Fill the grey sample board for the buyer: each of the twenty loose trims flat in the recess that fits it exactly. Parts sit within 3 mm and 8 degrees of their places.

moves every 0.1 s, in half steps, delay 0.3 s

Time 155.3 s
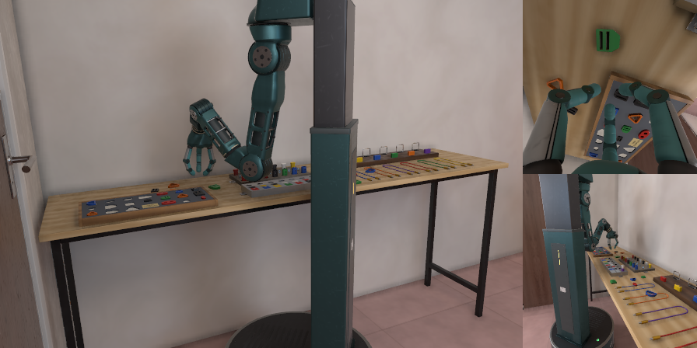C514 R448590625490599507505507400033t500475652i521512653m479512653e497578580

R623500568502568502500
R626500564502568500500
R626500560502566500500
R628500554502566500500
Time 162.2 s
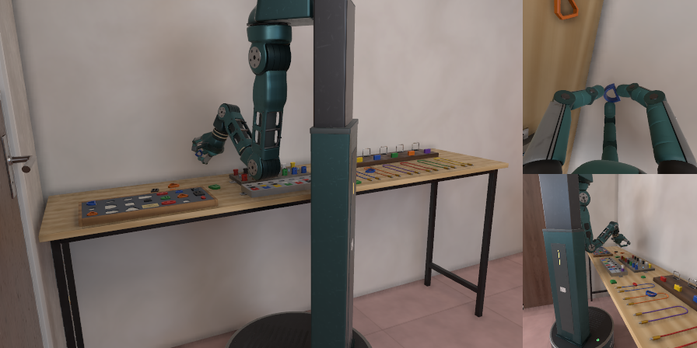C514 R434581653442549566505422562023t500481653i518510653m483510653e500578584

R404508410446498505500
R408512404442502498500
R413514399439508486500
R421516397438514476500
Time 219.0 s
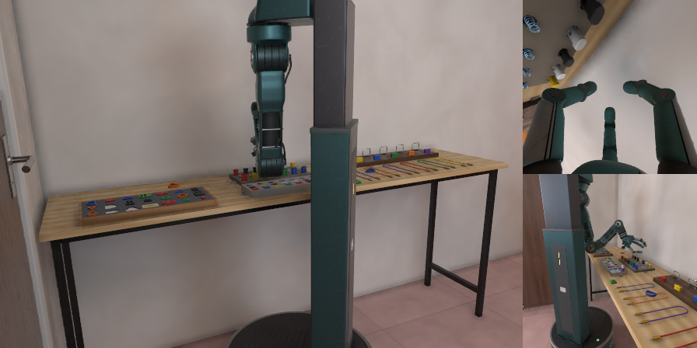C514 R513579684502548588452424543047t500468653i528516653m472516652e507577591

R634504499455486449500
R634504497449480451500
R634506495445472457500
R632504495442464464500
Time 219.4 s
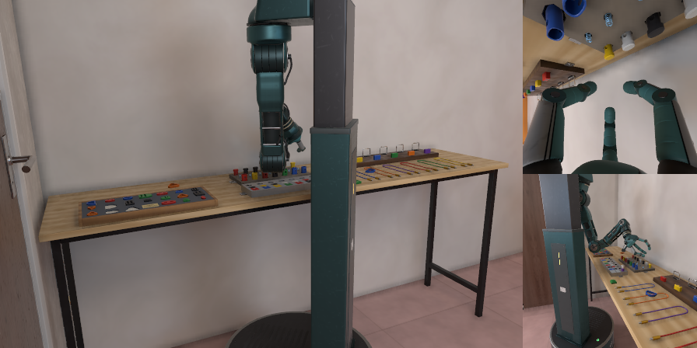C514 R541580685520564574427459555047t500468653i528516653m472516652e511575600

R628506496442456470500
R624508498444450476500
R620510500447446483500
R616512502449442491500
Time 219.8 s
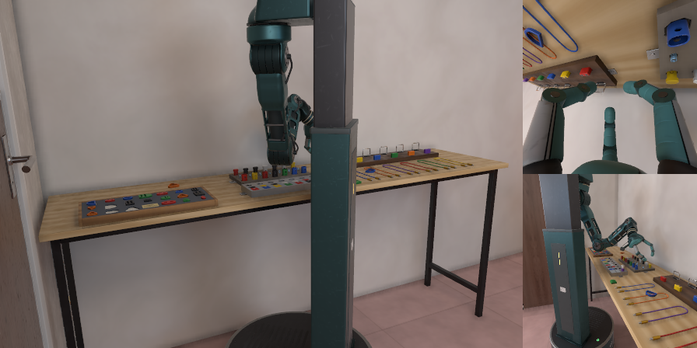C514 R568582683526582550410502543047t500468653i528516653m472516652e521570610

R612518503454438497500
R608526503458434503500
R602534503462436508500
R592540504469438512500
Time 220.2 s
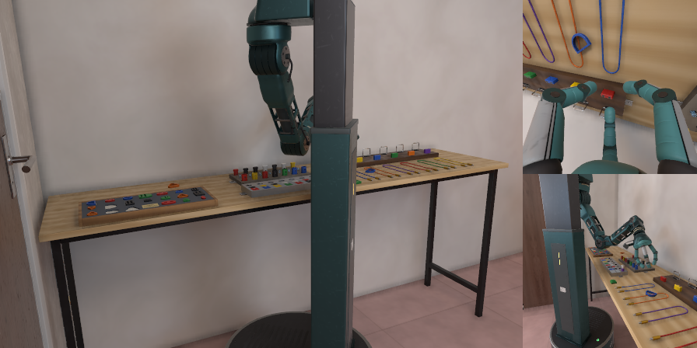C514 R592585681518595525402519501047t500468653i528516653m472516652e536562617

R572546505477448514500
R546552505487464511500
R522544505494480506500
R506524504
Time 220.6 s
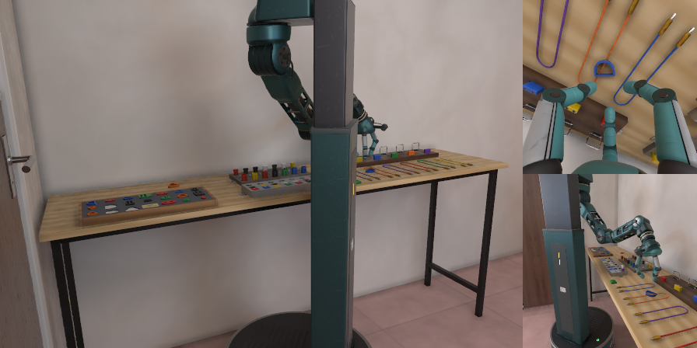C514 R612593680504600504411506455047t500468653i528516653m472516652e553548622

R500504504
R498500502500500498500
hold
R500500500
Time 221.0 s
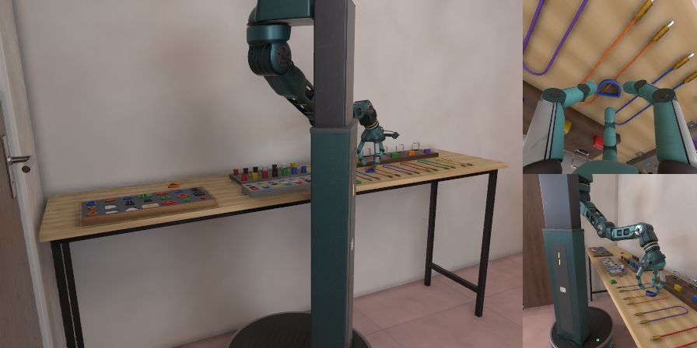C514 R617600681499600500417499444047t500468653i528516653m472516652e556543623

R500508500
R500526500
R498538500
R500532500
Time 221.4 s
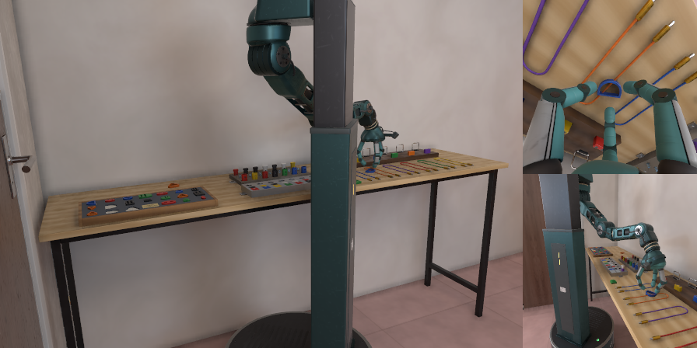C514 R617601681500600500417500444047t500468653i528516653m472516652e556543624

R500520500
R500508500
hold
hold
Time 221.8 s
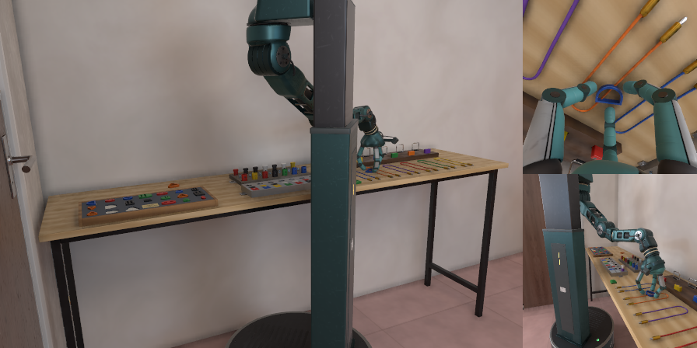C514 R617607681500600500417500444047t500468653i528516653m472516652e556543624

Rt500506500i496497500m504498500
hold
Rt500506500m504498500
Rt500506500i496497500m504498500
Rt500506500i496497500m504498500
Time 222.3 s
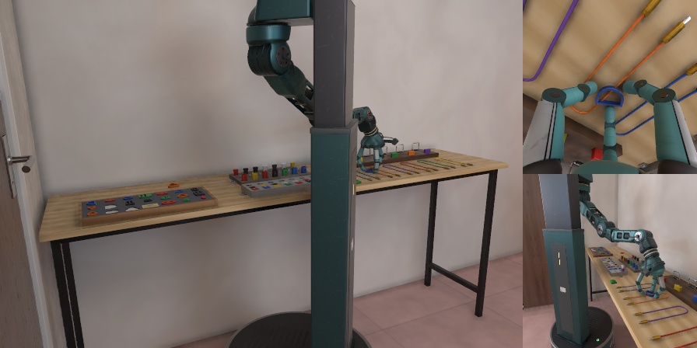C514 R617607681500600500417500444043t500471653i526515653m474515652e556543624

R498506498t500506499i496497500m504498500
Rt500503499i498499499m502499499
hold
R498504498
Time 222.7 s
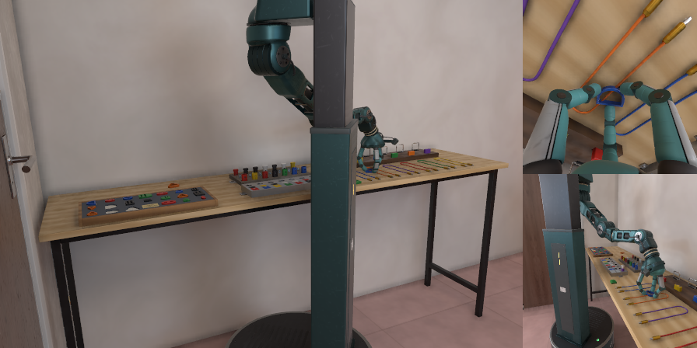C514 R617607681501600500417501444035t500476653i523513653m477513653e556543624

R498500498
R496486498
R492462499
R476444496
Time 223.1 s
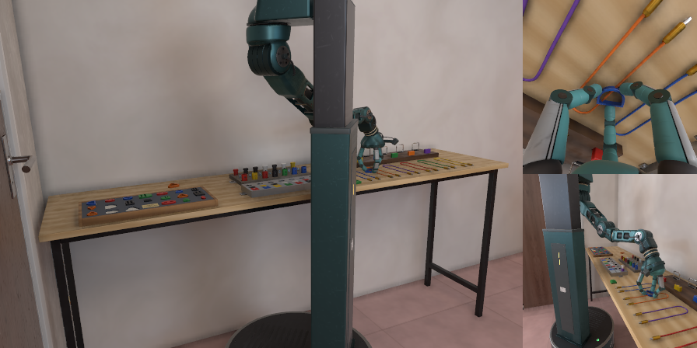C514 R617607681500600500417500444034t500477653i523513652m477513653e556543624

R445442490502502500500i498499499
R413450482504504498500
R386462477504504498500i498500499
R370472474502504498500
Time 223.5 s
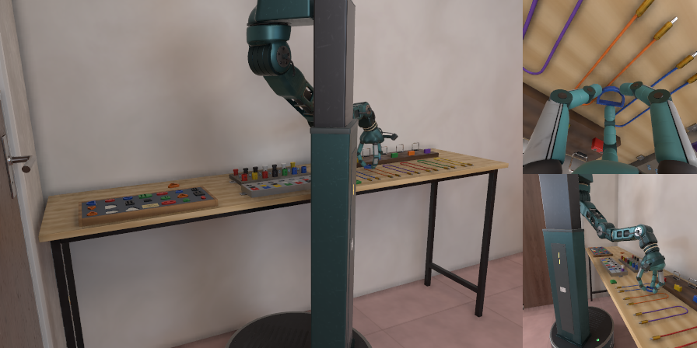C514 R613599680500600500417500444034t500477653i523513652m477514653e552549622

R364482473502502498500
R364488471504500500500
R366494469504498500500
R366496469504498500500
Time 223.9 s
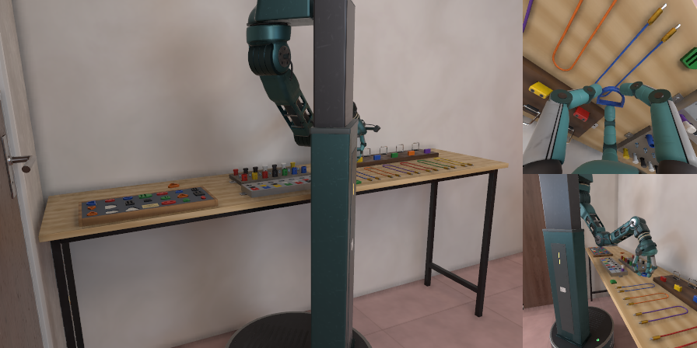C514 R590591676503600503416504446034t500477653i523513652m477514653e536563614

R366498469502496500500
R366500469502494502500
R366500467504490502500
R365500465504488502500
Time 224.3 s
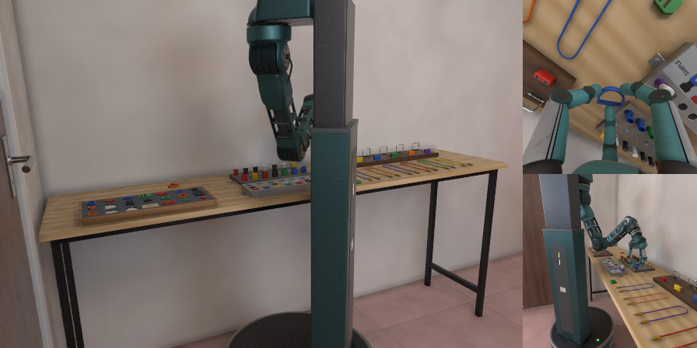C514 R562590669505600507417508445034t500477653i523513652m477514653e521572605

R367500465504486502500
R369500462504482504500
R369500460504478504500
R369500458502476504500
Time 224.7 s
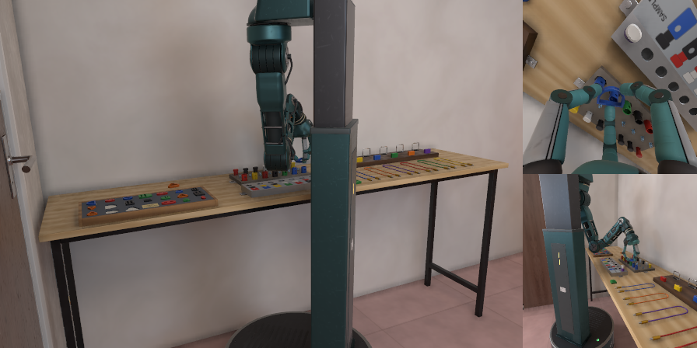C514 R535590662504599511421510440034t500477653i523513652m477514653e510577594

R369500456502474504500
R369500454502472506500
R371500452502470506500
R373500450502468506500
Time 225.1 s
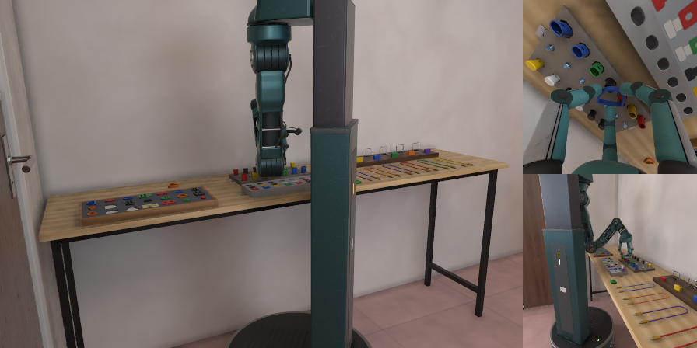C514 R508589654501599514431510429034t500477653i523513652m477514653e505578585

R372500446502466506500
R372500444502466506500
R374500442500466506500
R376500440498468506500
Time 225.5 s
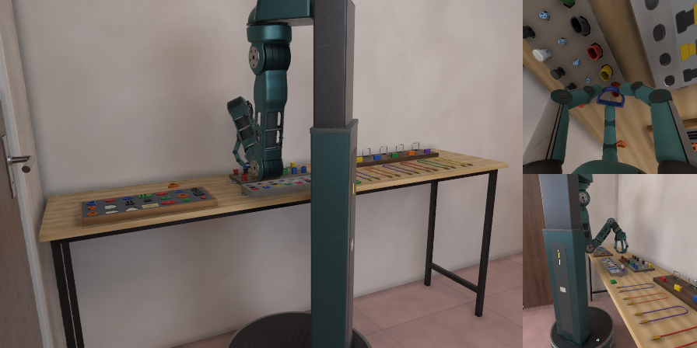C514 R482589644495599516447511416034t500477653i523513652m477514653e503579580

R378500436498468506500
R379500434498470506500
R379500430498472506500
R379500428498474506500
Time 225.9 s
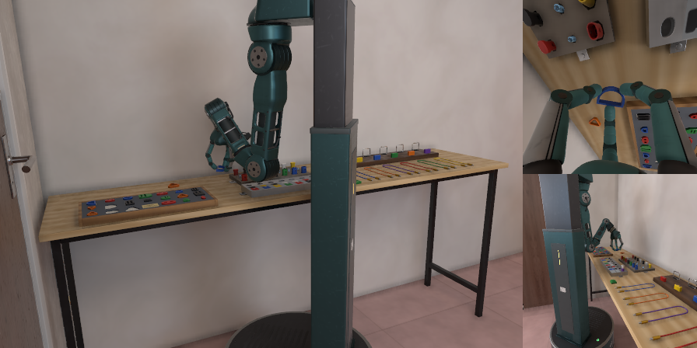C514 R456589632488598515468510406034t500477653i523513652m477514653e497578580

R381500426496476506500
R383502423496478504500
R385502421494480502500
R386502417494484500500
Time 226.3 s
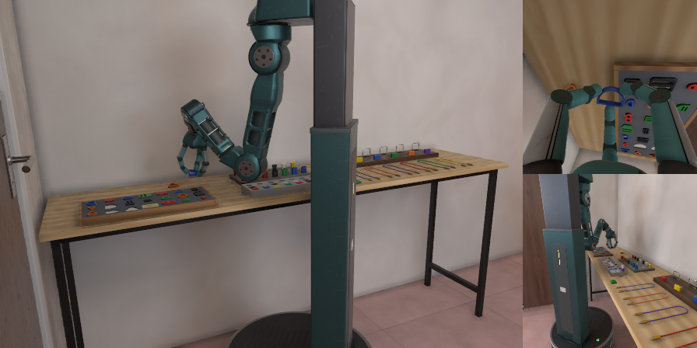C514 R432589617482598511486509401034t500477653i523513652m477514653e486576579

R390502415494488496500
R392504411493490492500
R394508409493492490500
R400510410495494486500
